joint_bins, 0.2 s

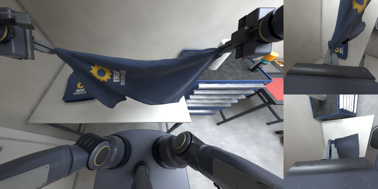R joints 32 -24 25 89 -2 72 -103, 370 -301 1384, 62 0 -79, -79 0 -62, 5. L joints -21 -20 -9 86 -27 79 -88, 366 339 1384, 61 0 -79, -79 0 -61, 3. Torso joints 588. Base. Head 0 57. Camera 40 0 1588, 54 0 -84, 0 -100 0

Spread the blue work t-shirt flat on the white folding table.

127 125 126 127 128 139 127 0 129 126 129 126 128 139 126 0 128 128 128 128 128 128
